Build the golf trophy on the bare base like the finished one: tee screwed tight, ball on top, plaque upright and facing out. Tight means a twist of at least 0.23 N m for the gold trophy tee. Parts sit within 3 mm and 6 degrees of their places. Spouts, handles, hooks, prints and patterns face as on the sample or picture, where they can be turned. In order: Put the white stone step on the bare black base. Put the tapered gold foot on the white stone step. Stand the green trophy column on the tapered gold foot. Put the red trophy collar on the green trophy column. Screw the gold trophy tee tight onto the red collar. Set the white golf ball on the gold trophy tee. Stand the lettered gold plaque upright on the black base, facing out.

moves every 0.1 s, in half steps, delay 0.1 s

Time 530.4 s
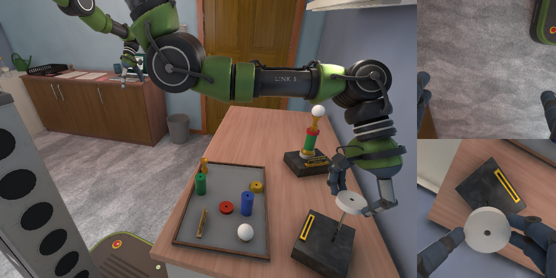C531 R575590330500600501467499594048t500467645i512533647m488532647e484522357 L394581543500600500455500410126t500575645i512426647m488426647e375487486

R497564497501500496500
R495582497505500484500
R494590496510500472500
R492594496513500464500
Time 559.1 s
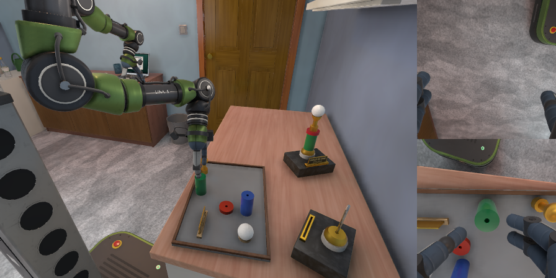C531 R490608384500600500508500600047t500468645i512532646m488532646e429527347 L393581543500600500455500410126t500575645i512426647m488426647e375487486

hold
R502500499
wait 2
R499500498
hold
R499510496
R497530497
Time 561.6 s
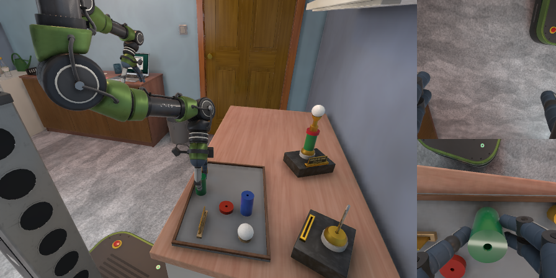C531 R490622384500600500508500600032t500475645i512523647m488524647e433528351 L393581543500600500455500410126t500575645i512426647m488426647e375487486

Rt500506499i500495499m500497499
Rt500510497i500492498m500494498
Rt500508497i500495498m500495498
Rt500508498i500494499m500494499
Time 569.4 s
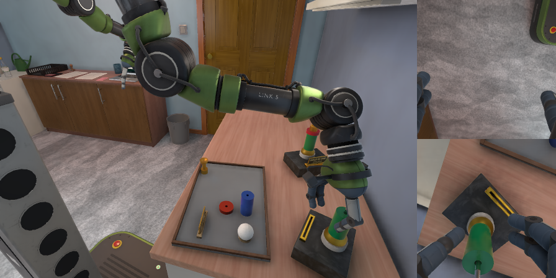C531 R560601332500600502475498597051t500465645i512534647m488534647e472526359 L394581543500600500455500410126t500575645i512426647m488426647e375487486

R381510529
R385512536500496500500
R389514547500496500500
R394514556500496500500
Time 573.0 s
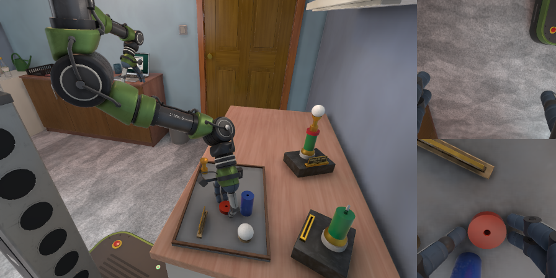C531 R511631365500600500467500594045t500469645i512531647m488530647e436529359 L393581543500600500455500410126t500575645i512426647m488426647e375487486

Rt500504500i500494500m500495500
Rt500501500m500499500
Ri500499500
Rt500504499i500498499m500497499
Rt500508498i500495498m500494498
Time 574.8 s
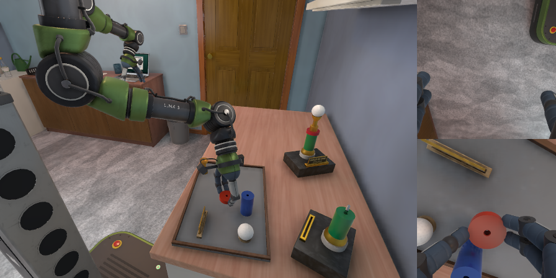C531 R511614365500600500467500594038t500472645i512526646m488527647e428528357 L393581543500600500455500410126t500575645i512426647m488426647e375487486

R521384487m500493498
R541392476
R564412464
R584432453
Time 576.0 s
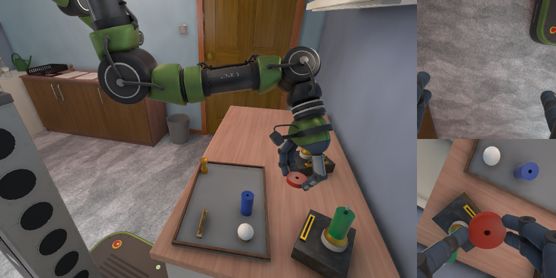C531 R555583341499600500467499594038t500472645i512526646m488527646e463528362 L393581543500600500455500410126t500575645i512426647m488426647e375487486

R603488441
R597502444500500500500
R573520459
R544534473
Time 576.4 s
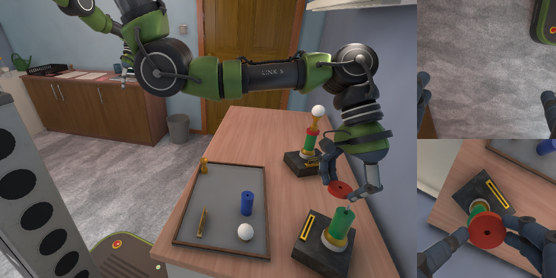C531 R572584331499600501467499594038t500472645i512526646m488527646e481523358 L394581543500600500455500410126t500575645i512426647m488426647e375487486

R517528488
hold
hold
hold
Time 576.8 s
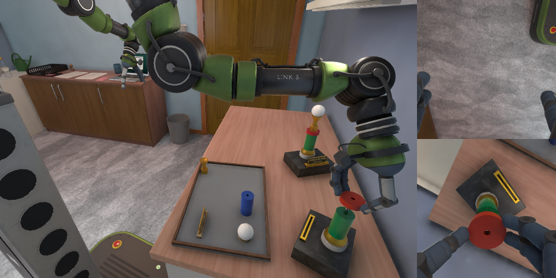C531 R575587330499600500467499594038t500472645i512526646m488527646e484522357 L394581543500600500455500410126t500575645i512426647m488426647e375487486

hold
hold
hold
hold
hold
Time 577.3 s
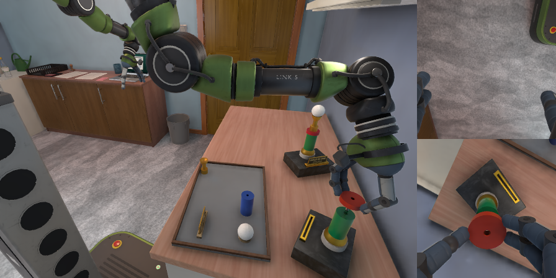C531 R575587330499600500467499594038t500472645i512526646m488527646e484522357 L394581543500600500455500410126t500575645i512426647m488426647e375487486

R496498499
hold
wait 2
R498506501501500497500
R498514501501500496500
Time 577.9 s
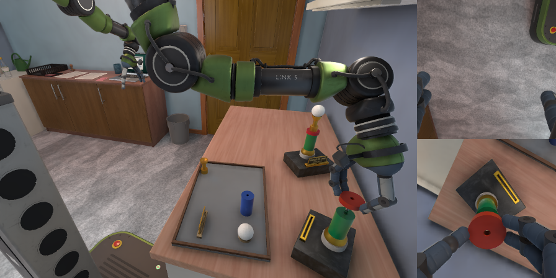C531 R575587330499600500467499594038t500472645i512526646m488527646e484522357 L394581543500600500455500410126t500575645i512426647m488426647e375487486

R498522501501500496500
R497524499
R497528499
R497528499
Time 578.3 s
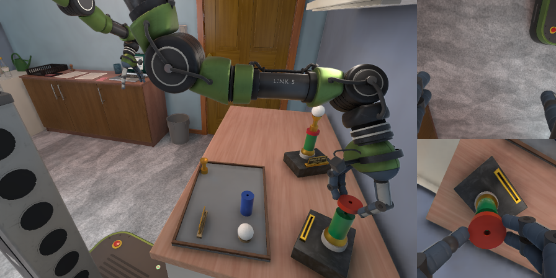C531 R575592330501600501467500594038t500472645i512526646m488527646e484522357 L394581543500600500455500410126t500575645i512426647m488426647e375487486

R497522499
R497514499t500506498i500496499m500495499
Rt500502500i500499500m500498500
Rt500499500i500501500m500501500
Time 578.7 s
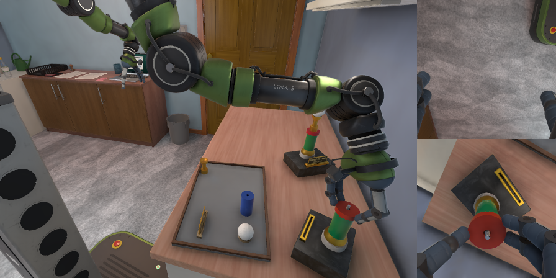C531 R575596330501600501467500594038t500472645i512526646m488527646e484522357 L394581543500600500455500410126t500575645i512426647m488426647e375487486

Rt500498500i500502500m500502500
Rt500497500i500503500m500503500
Rt500496500i500504500m500504500
Rt500495500i500506500m500505500
hold
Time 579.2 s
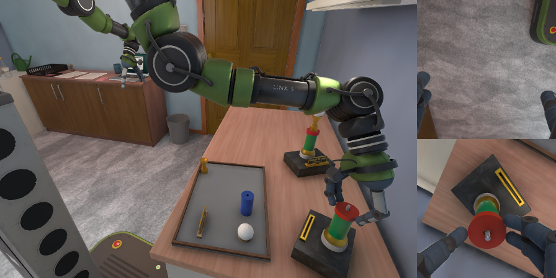C531 R575596330501600501467500594046t500468645i512530647m488531647e484522357 L394581543500600500455500410126t500575645i512426647m488426647e375487486

hold
hold
hold
hold
R494472502502500499500
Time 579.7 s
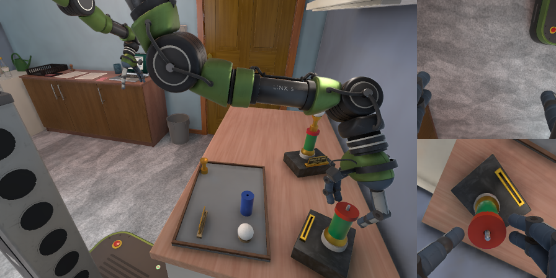C531 R575596330501600501467500594052t500465645i512534646m488534647e484522357 L394581543500600500455500410126t500575645i512426647m488426647e375487486

R484450508504498501500t500504500i500496500m500496500
R453448524509498503500t500505500i500495500m500495500
R420468544515498506500
R397494557517496507500t500503500
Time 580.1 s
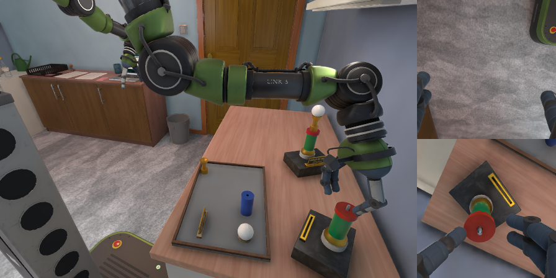C531 R568589334500600506466495594044t500469645i512530647m488530647e476525358 L394581543500600500455500410126t500575645i512426647m488426647e375487486

R390514562517496507500
R388526562518496509500t500503500i500498500m500497500
R390530562518496509500t500500501i500499500m500499500
R390532564520496508500t500499500
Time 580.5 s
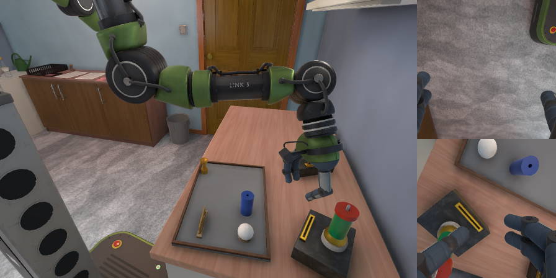C531 R548592346495599516464483592040t500471645i512528647m488528647e459529361 L393581543500600500455500410126t500575645i512426647m488426647e375487486

R394532567520496508500t500499500m500501500
R397532572520496508500
R404530578518496509500
R408532583518496509500
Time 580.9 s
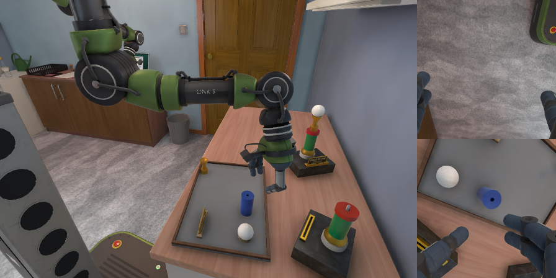C531 R529598360490596527463471588042t500470645i512528647m488529647e443530363 L393581543500600500455500410126t500575645i512426647m488426647e375487486

R414532590518496509500
R420532594518496509500
R425532597520498508500
R428532600520498508500
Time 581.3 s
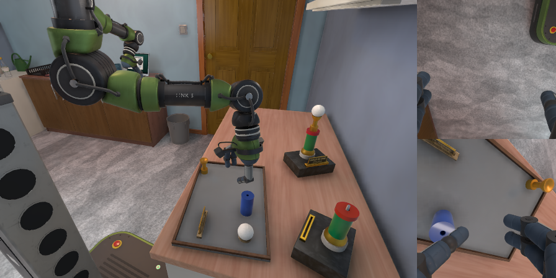C531 R515604377484592536463460584042t500470645i512528647m488529647e433529361 L393581543500600500455500410126t500575645i512426647m488426647e375487486

R428532602520496508500
R430532601518496509500
R432530599518496509500
R442526585515498508500
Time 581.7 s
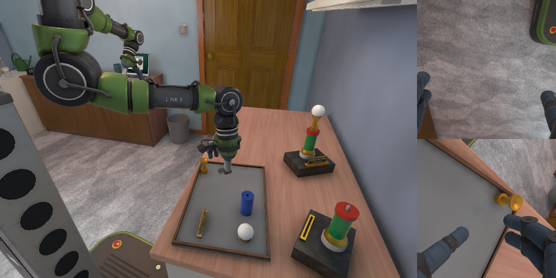C531 R502610396479587545464450578042t500470645i512528647m488529647e429528356 L393581543500600500455500410126t500575645i512426647m488426647e375487486

R455520568513498506500
R473512539
R489504516
hold
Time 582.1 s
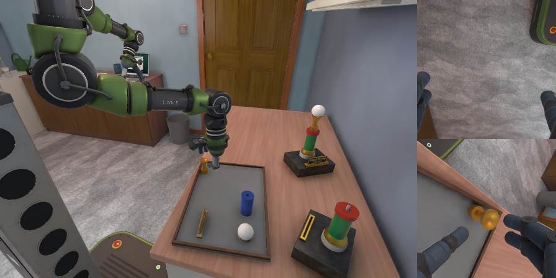C531 R496612405476583550464445575042t500470645i512528647m488529647e430528354 L393581543500600500455500410126t500575645i512426647m488426647e375487486

R500500500502500499500
hold
hold
hold
hold
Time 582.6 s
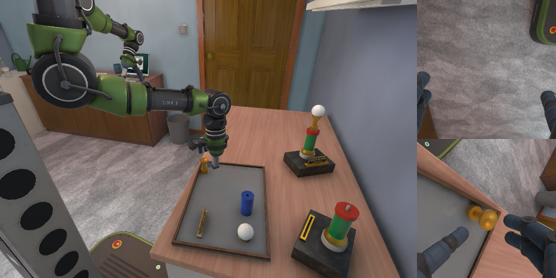C531 R496612405476583550464444575042t500470645i512528647m488529647e430528354 L393581543500600500455500410126t500575645i512426647m488426647e375487486

R501498497
hold
R501500497
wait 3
R496510506
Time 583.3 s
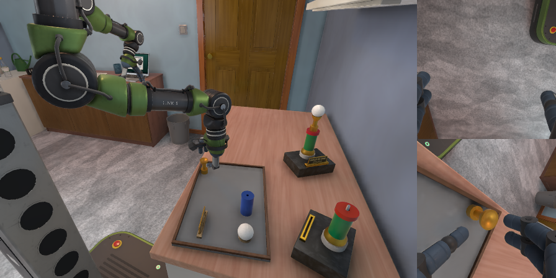C531 R496612405476583550464444575042t500470645i512528647m488529647e430528354 L393581543500600500455500410126t500575645i512426647m488426647e375487486

R490522514
R488534521
R489538523
R491530518
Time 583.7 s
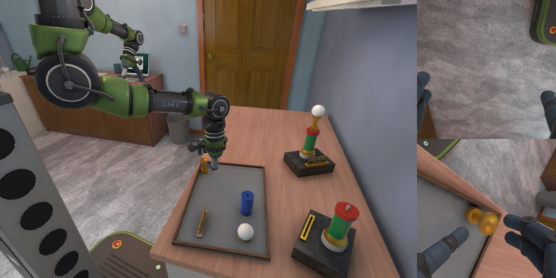C531 R495617408476583550464445575042t500470645i512528647m488529647e432528354 L393581543500600500455500410126t500575645i512426647m488426647e375487486

R493518511
R497508503
hold
hold
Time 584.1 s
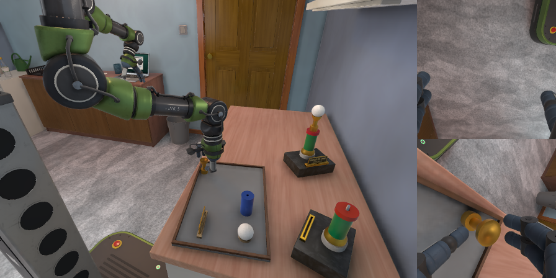C531 R494620410476583550464445575042t500470645i512528647m488529647e433528354 L393581543500600500455500410126t500575645i512426647m488426647e375487486

Rt500504500i500496500m500496500
Rt500505500i500495500m500495500
Rt500505500i500495500m500495500
Rt500505500i500495500m500495500
Rt500505500i500495500m500495500
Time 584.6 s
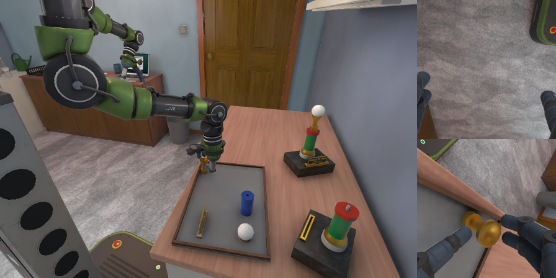C531 R494620410476583550464444575032t500475645i512524646m488524647e433528354 L393581543500600500455500410126t500575645i512426647m488426647e375487486

Rt500505500i500495500m500495500
Rt500505500i500495500m500495500
Rt500501500i500499500m500499500
Rt500504499i500497499m500497499
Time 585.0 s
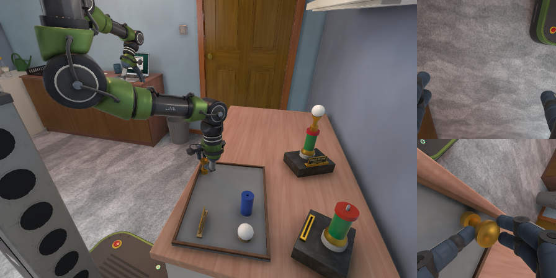C531 R494620410476583550464444575024t500479646i512520647m488520647e433528354 L393581543500600500455500410126t500575645i512426647m488426647e375487486

Rt500509497i500494498m500493498
Rt500512495i500491497m500491497
hold
Rt500511496i500490497m500490497
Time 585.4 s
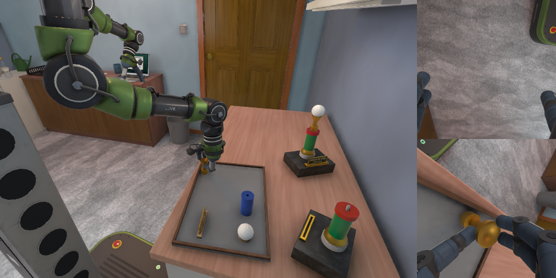C531 R494620410476583550464444575022t500481645i512520647m488520647e433528354 L393581543500600500455500410126t500575645i512426647m488426647e375487486

hold
hold
R499480498
R501458497
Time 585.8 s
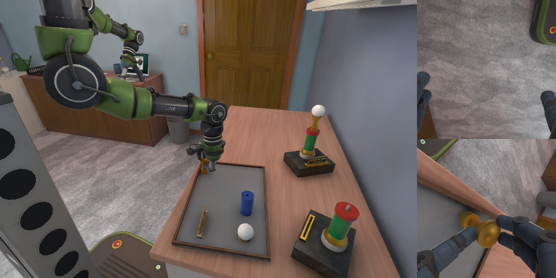C531 R494620410476583550464444575021t500481645i512519647m488520647e433528354 L393581543500600500455500410126t500575645i512426647m488426647e375487486

R509428489503502501500
R520408477
R537406460
R555418444502502499500
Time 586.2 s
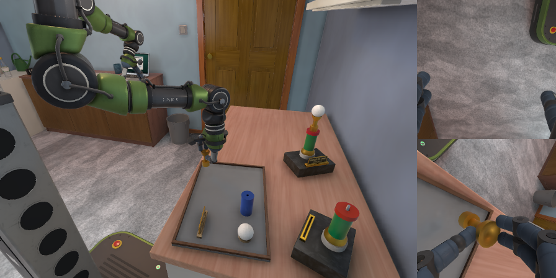C531 R497605407476583551465444575021t500481645i512519647m488520647e429528354 L393581543500600500455500410126t500575645i512426647m488426647e375487486

R571440428502504499500
R579456421
R584466417
R586470415500502500500
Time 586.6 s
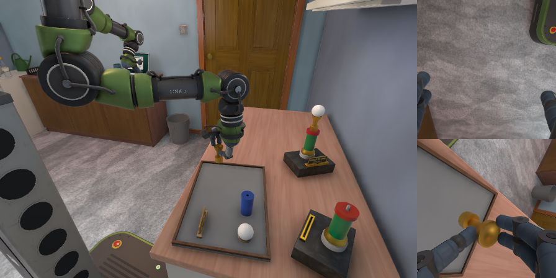C531 R510596393478582553466443575021t500481645i512519647m488520647e433529360 L393581543500600500455500410126t500575645i512426647m488426647e375487486

R585472413500504500500
R585472413
R584472415500502500500
R584470415500502500500
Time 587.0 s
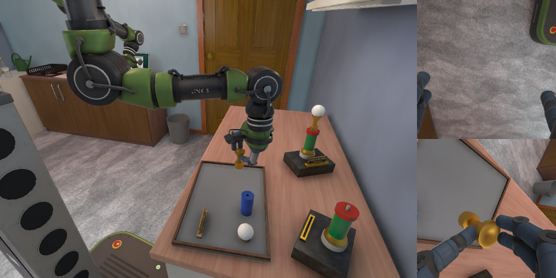C531 R526591378478582554468442575021t500481645i512519647m488520647e446530362 L393581543500600500455500410126t500575645i512426647m488426647e375487486

R584470415500504500500
R584470415
R584472415500502500500
R584470415500502500500
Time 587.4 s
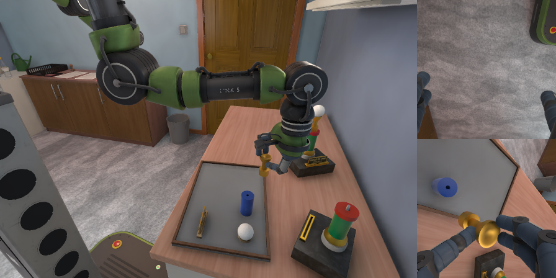C531 R541586363479581554469442575021t500481645i512519647m488520647e462528360 L393581543500600500455500410126t500575645i512426647m488426647e375487486

R584470415500504500500
R584470415
R584470415500504500500
R584470415
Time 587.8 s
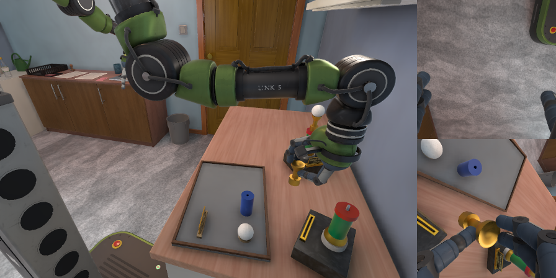C531 R557581348480581555471441575021t500481645i512519647m488520647e480523353 L394581543500600500455500410126t500575645i512426647m488426647e375487486

R583472413501502497500
R580474417501502497500
R565484430
R548494448500502500500
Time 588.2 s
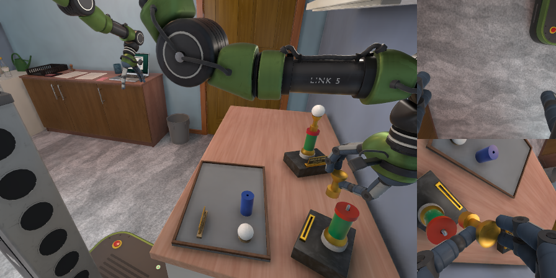C531 R572577333480580557472440575021t500481645i512519647m488520647e496513344 L394581543500600500455500410126t500575645i512426647m488426647e375487486

R526500470
hold
hold
hold
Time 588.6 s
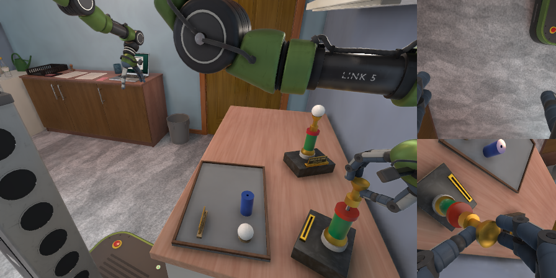C531 R575577329481580557473440575021t500481645i512519647m488520647e501509341 L394581543500600500455500410126t500575645i512426647m488426647e375487486

hold
hold
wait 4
R496500499
R496504499502500499500t500510497i500489496m500489496
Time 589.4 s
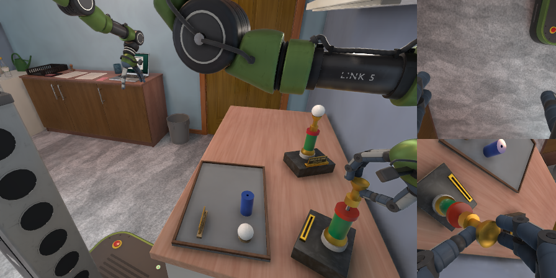C531 R575577329481580557472440575021t500481645i512519647m488520647e501509341 L394581543500600500455500410126t500575645i512426647m488426647e375487486

R496508499504500499500
R497508499
R497508499
R497508499502500499500
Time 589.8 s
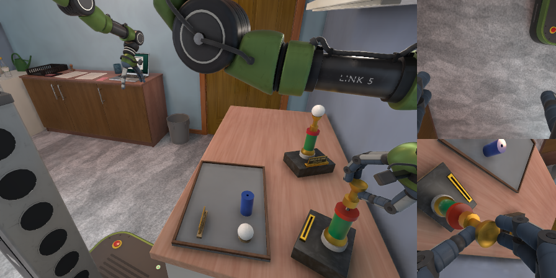C531 R575579329481579558472439574021t500480645i512519646m488519646e501509341 L394581543500600500455500410126t500575645i512426647m488426647e375487486

R497508499
R497510499
R497508499i500492498m500493498
R497510499
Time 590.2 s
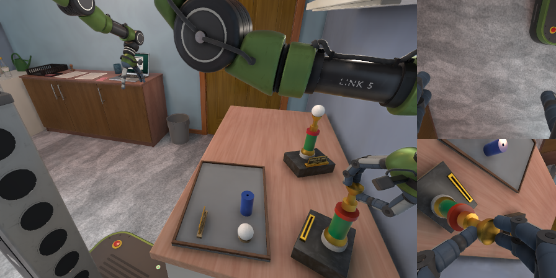C531 R575581329481579558472439574017t500482645i512516645m488516645e502508340 L394581543500600500455500410126t500575645i512426647m488426647e375487486

R496496501i500493498
Ri500493498
hold
R496498501
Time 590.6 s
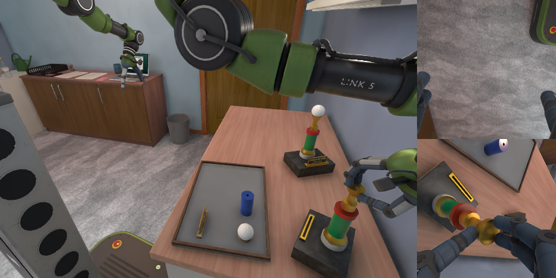C531 R575581329481579559472438574017t500482645i512516645m488516645e502509340 L394581543500600500455500410126t500575645i512426647m488426647e375487486

hold
hold
R492500503500520500500t500511496i500493498m500493498
R489504504500544500500t500513495i500492497m500492497
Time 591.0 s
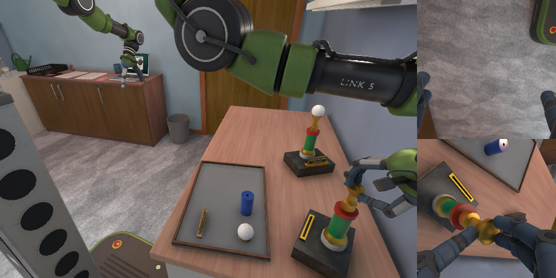C531 R575581329481579559473439574017t500482645i512516645m488516645e501509341 L394581543500600500455500410126t500575645i512426647m488426647e375487486

R487504504500580500500
R483504506500608500500i500492498
R484504508500628500500
R484504509500636500500
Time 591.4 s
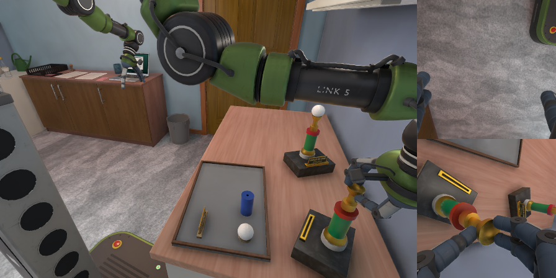C531 R574581329513579560512439578017t500482645i512516645m488516645e488518344 L393581543500600500455500410126t500575645i512426647m488426647e375487486

R485504511500636500500
R487504513500636500500
R492504513500636500500
R494504515502636499500
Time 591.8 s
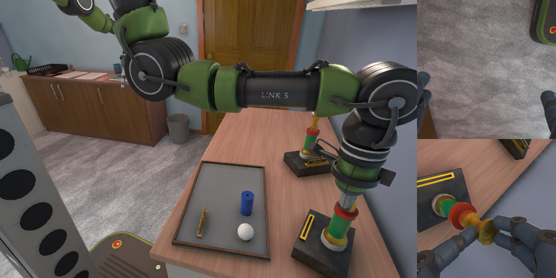C531 R573581330554579530566438543017t500482645i512516645m488516645e473525353 L393581543500600500455500410126t500575645i512426647m488426647e375487486

R498504513502636499500
R500504513503636501500
R502504512503638501500
R506504511502638499500
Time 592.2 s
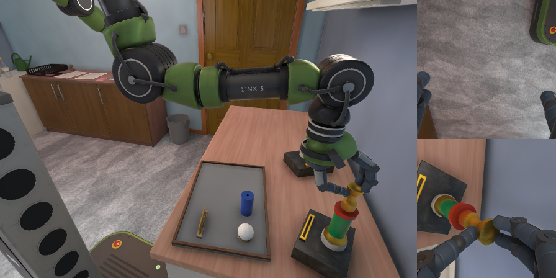C531 R573581331559578480575438479017t500482645i512516645m488516645e470527358 L393581543500600500456500410126t500575645i512426647m488426647e375487486

R507504508502636499500
R508502506502636499500
R509502501502636499500
R510502499503638501500
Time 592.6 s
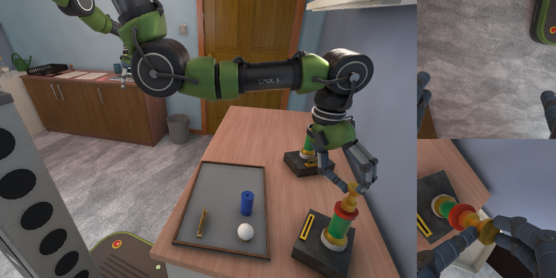C531 R574581332525578442533437430017t500482645i512516645m488516645e482523359 L393581543500600500456500410126t500575645i512426647m488426647e375487486

R509502495502638499500
R506502494502638499500
R505502490502636499500
R503502489504634499500
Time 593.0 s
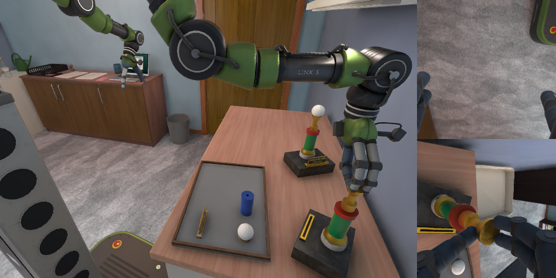C531 R575581332473578443469437429017t500482645i512516645m488516645e502512357 L394581543500600500455500410126t500575645i512426647m488426647e375487486

R499502490501616497500
R497502491501592497500
R494502494501556497500
hold
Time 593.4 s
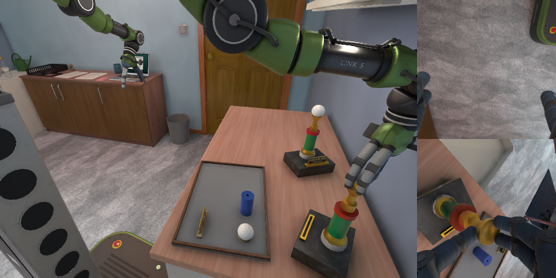C531 R576581331444578473431438464017t500482645i512516645m488516645e513502352 L394581543500600500455500410126t500575645i512426647m488426647e375487486

hold
hold
hold
R496496499500500500500i500492498m500491497
hold
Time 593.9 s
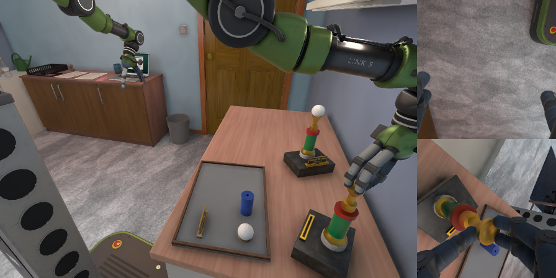C531 R576581331443579476428438468017t500482645i512516645m488516645e513502352 L394581543500600500455500410126t500575645i512426647m488426647e375487486

hold
R496498499
R496496499
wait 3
R494500500t500509497i500495499m500493498
R490504501502496499500t500503499i500498499m500498499
R488504502504480499500t500499500i500501500m500501500
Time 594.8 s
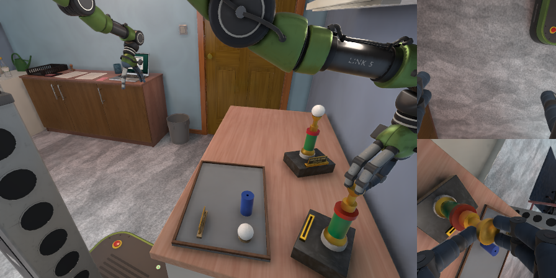C531 R576581331443579476428438468017t500482645i512516646m488516646e513502352 L394581543500600500455500410126t500575645i512426647m488426647e375487486

R488504502503460497500t500498500i500502500m500503500
R487504504504424494500t500497500i500504501m500504501
R484502503504394494500t500496500i500505501m500506501
R484500503504374494500t500494500i500508501m500508501
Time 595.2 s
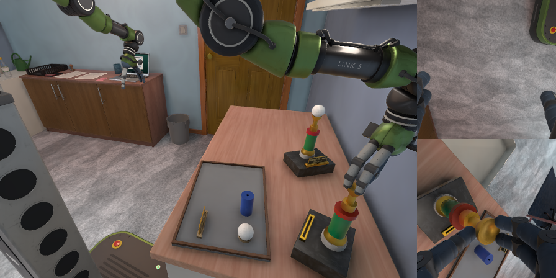C531 R575581332455580461441441446024t500478645i512520646m488519646e504510355 L393581543500600500455500410126t500575645i512426647m488426647e375487486

R488498502507366496500i500507500
R488498502508364497500i500505500
R489498499508366499500i500501500
R488498496506366500500
